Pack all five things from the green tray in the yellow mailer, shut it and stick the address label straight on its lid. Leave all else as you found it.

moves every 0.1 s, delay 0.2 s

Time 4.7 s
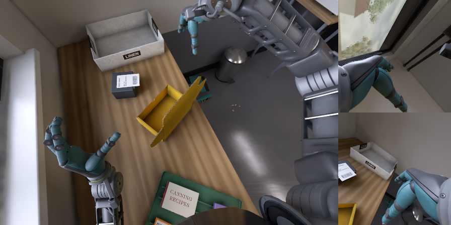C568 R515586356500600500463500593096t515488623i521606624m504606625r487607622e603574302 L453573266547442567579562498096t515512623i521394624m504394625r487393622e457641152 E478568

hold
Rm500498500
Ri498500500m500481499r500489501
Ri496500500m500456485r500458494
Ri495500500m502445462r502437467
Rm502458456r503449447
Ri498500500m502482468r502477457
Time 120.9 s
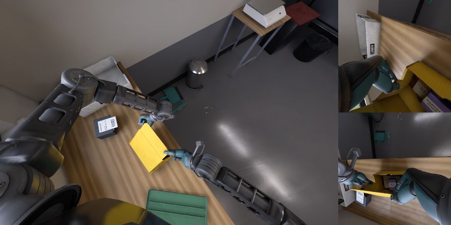C569 R497666264404525514528594522000t514540624i516553625m507545564r490542556e604620193 L462694297461562432561462431001t516466624i516445626m506455563r490457556e425598311 E526569

L513490522m500501507r500502506
L506491526500499500500i500501500m500501506r500501504
L500494527500497499500t500506500i500495501m500500505r500500503
L494498522499492498500t500518500i500483501
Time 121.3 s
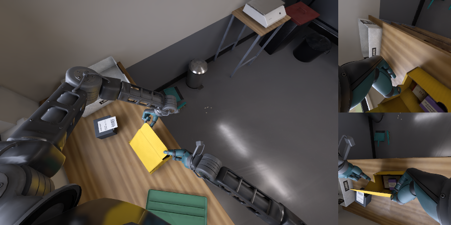C569 R497666264404525514528594522000t514540624i516553625m507545564r490542556e604620193 L468690305461562432561462431016t515475624i515431625m506457570r490460564e429596312 E526569

L491501515497486497500t500529500i500472500m500500502
L492504505496481496500t500531499i500471498
Rt505521492m500500499r500501499 L494506497495476495500m500500501
L496507492495473495500
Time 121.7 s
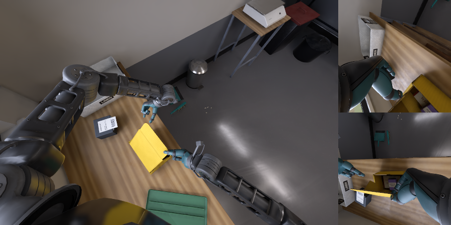C569 R497666264404525514528594522000t514540624i516553625m507545564r490542556e604620193 L466689313474561425570458442049t515496625i515409626m506457574r490460566e425596312 E526569

L495506491494472495500
L494505493494472496500
L492504495494472497500
L491503497494472498500
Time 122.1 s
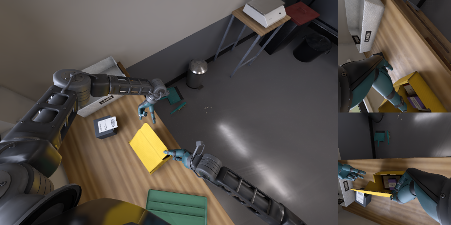C569 R497666264404525514528594522000t515540624i516553625m507545563r490543555e604620193 L466691310505556417582451471070t515511623i515396624m506457574r490460566e418598310 E526569

L489501498493471499500
L487500500493471500500
L485500501493472500500
L483499503492472501500
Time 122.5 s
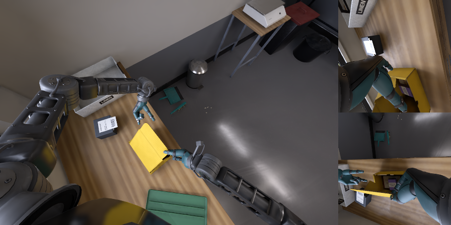C569 R497666264404525514528594522000t515540624i516553625m507545563r490543555e604620193 L463692309544547424584448517070t515511623i515396624m506457574r490460566e404600305 E526569

L481499504491472502500
L478498504491473502500
L477497504491473503500
L474495505490473504500
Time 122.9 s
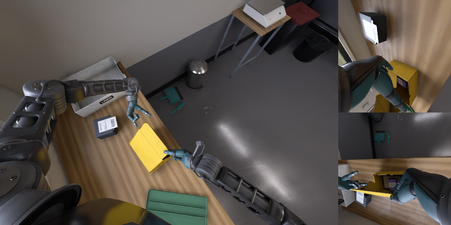C569 R497666264404525514528594522000t515540624i516553625m507545563r490543555e604620193 L457691311571541443570455555070t515511623i515396624m506457574r490460566e393600300 E526569

L473494505489473504500e477491488
L471494505489473504500
L470494504488474504500
L469493502487475504500
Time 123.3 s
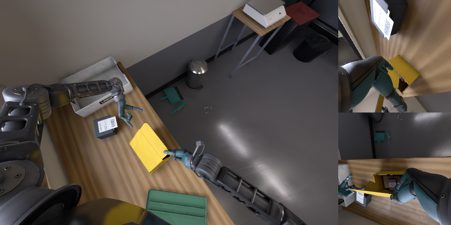C569 R497666264404525514528594522000t515540624i516553625m507545563r490543555e604620193 L448689313585540465549467581070t515511623i515396624m506457574r490460566e386598296 E526569

L469491500486475503500
L470491498485476503500
L471491496483477503500
L474491493482477502500
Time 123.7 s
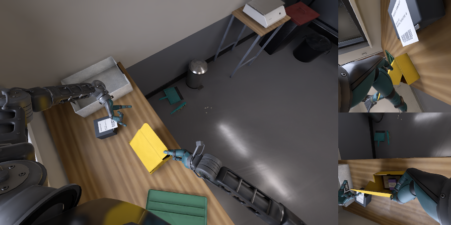C569 R496665262404525514528594522000t515540624i516553625m507545563r490543555e603619190 L433684313591542494511488599070t515511623i515396624m506457574r490460566e373591285 E526569

L476492489481478502500
L481494485480480500500
L486495482479481498500
L492497477478482497500
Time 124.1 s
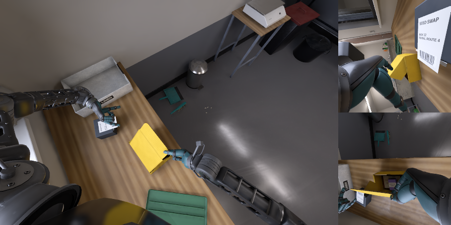C569 R496665262404525514528594522000t515540624i516553625m507545563r490543555e603619190 L422681310588547512479515597070t515511623i515396624m506457574r490460566e367587280 E526569

L497499473477483496500
L503501470477483494500
L507503467477483493500
L511505465477484491500
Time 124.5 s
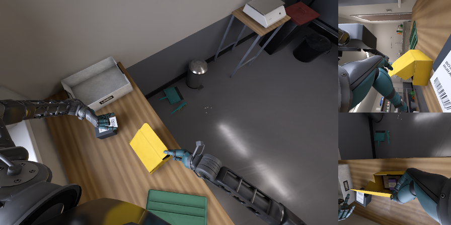C569 R496665262404525514528594522000t515540624i516553625m507545563r490543555e603619190 L419680301585548520456546578070t515511623i515396624m506457574r490460566e364586276 E526569

L514506464478484490500
L517507463479483490500
L518506463479483490500e504517495
L519506463479483490500e505520493
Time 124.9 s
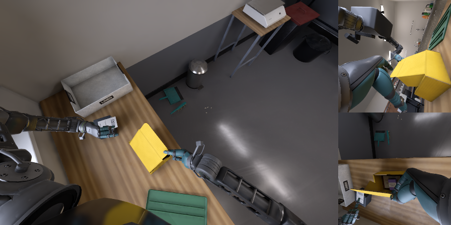C569 R496665262404525514528594522000t515540624i516553625m507545563r490543555e603619190 L424681286586545526449573546070t515511623i515396624m506457574r490460566e364591272 E526569

L521506464480482490500e505522490
R500500500 L521506463480481490500
L521504466481480491500
L521503468481480491500
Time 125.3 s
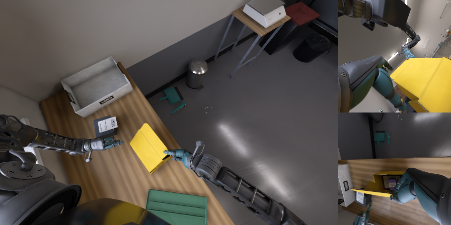C569 R496665262404525514528594522000t515540624i516553625m507545563r490543555e603619190 L431684273584542534452587512070t515511623i515396624m506457574r490460566e365598270 E526569

L522503469482480491500
Rt505521491i504482492 L522503471482479492500
L521502473482479493500
L520502475482479493500
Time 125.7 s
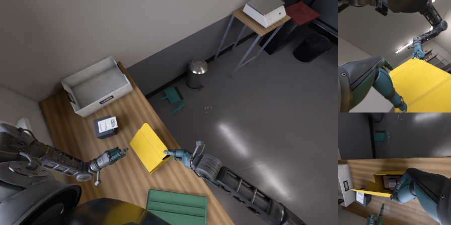C569 R496665262404525514528594522000t515540624i516553625m507545563r490543555e603619190 L441685258577542548469590470070t515511623i515396624m506457574r490460566e369611260 E526569

L519502478482478493500
L518501480483478493500e513522476
L518501481483478494500e512519472
L518505486485481495500e509515466
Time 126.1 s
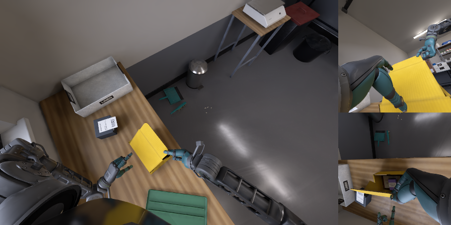C569 R496665262404525514528594522000t515541624i516554625m507545563r490543555e603619190 L448686250566549558489582444070t515511623i515396624m506457574r490460566e372619252 E526569

L517509491487484496500e507512465
L515512498491489497500e509511475
L513512502495493498500
L509511504498497500500
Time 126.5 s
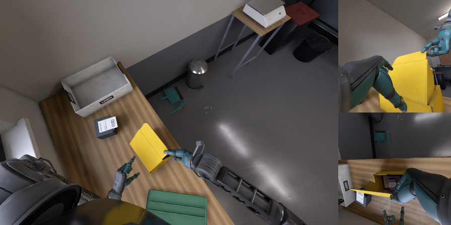C569 R496665262404525514528594522000t515541624i516553625m507545563r490543555e603619190 L456690244551558563515566426070t515511623i515396624m506457574r490460566e377627236 E526569

L506508504
L502504503
L501501501
hold
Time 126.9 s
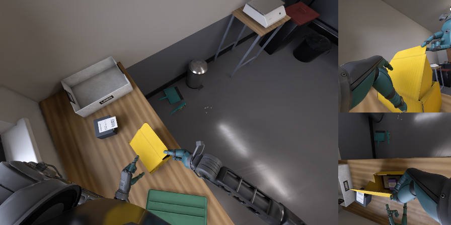C569 R496665262404525514528594522000t515541624i516553625m507545563r490543555e603619190 L459694245549560563519564425070t515511623i515396624m506457574r490460566e380629235 E526569

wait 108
Rt506521490i503482492
Rt506523489i503481491 L501501500
Rt506525489i503479490 L502501501
Ri502478489 L503502502
L505503504500499500500
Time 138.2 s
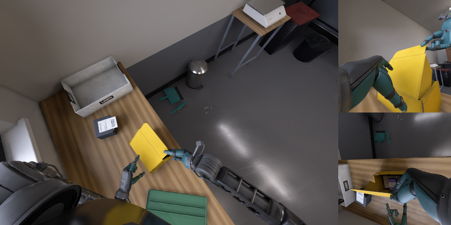C569 R496665262404525514528594522000t516541624i519554625m507545563r490543555e603619190 L459694245549560563519564425070t515511623i515396624m506457574r490460566e380629235 E526569

L507503504
L507504505
L506504505
R501501500499501502500 L506503503500499499500
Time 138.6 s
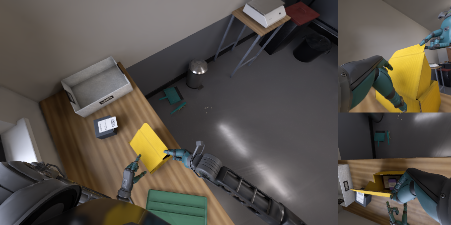C569 R496665262404525514528594522000t516541624i517553625m507545563r490543555e603619190 L462695246548560564519564425070t515511623i515396624m506457574r490460566e382631235 E526569

R502503501497501504500 L504502502
R504506503495502507500 L502501501500500500500
R505508504493502510500
R507511505491503512500
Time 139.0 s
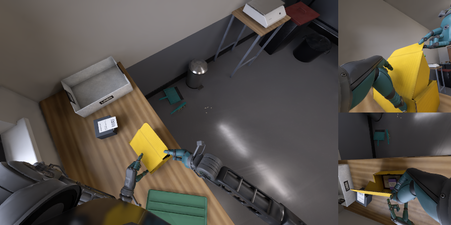C569 R497665262403522514524595519000t516541624i517553625m507545563r490543555e603618189 L463697248548560564521563426070t515512623i515396624m506457574r490460566e384632234 E526569

R507512506490505513500
R506512505490506514500
R505511503490506513500t507526488
R504511502490508513500 Lt501499500
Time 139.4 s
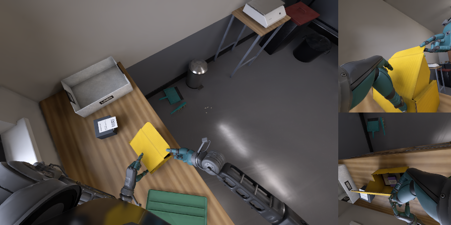C569 R499669264402507518508600505000t515540624i517553625m507545563r490543555e603619188 L463697248548560564520564425071t515512623i515396624m506457574r490460566e384632234 E526569

R502511501490509512500
R501512499489509512500
R500512498489509512500
R498512497489510511500i503480490
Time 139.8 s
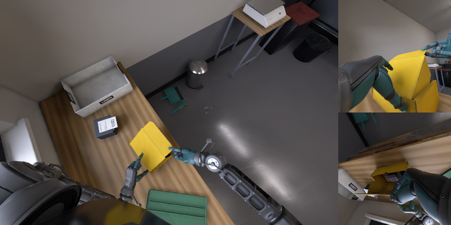C569 R501673266405493530490599491000t515540624i517553625m507545563r490543555e601622185 L464697248548560564520564425070t515512623i515396624m506457574r490460566e384632234 E526569

R497512496488510510500
R496512496488511509500 Lt502498501
R495511495487511508500
R494511494487511507500 Lt503497501
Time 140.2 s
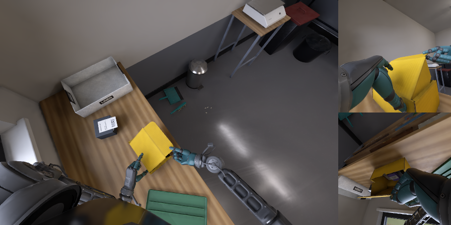C569 R502678267412486545473594477000t515539625i517552624m507545563r490543555e598625181 L463697248548560564520564425071t514512623i515396624m506457574r490460566e383632234 E526569

R493511493487511506500i503483492
R492510492486511506500 Lt504497500
R492508492486510505500 Lt505496500
R493507494488509504500 Lt505495501
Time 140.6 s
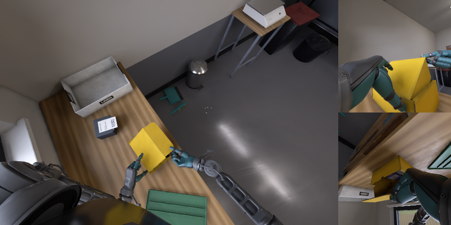C569 R501682266422487562460585467000t516539625i517551624m507545563r490543555e596626178 L463697248548560563519563425071t513512623i515396624m506457574r490460566e383631234 E526569

R495506495490508503500 Lt506495501
R495504496492506502500 Lt506495502
R496503497495503501500t506528486 Lt506495502
hold
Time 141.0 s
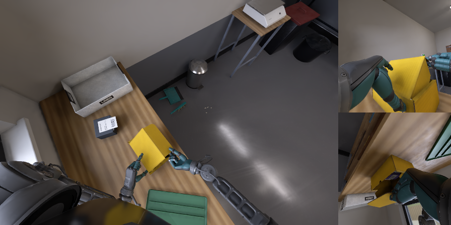C569 R500685265432494573450577460000t516539625i517551624m507545563r490543555e596626177 L463697247548560563519563425070t514511622i515396624m506457574r490460566e383631234 E526569

R498500498499500500500
Lt506496501
Rt505527487
Lt506496501
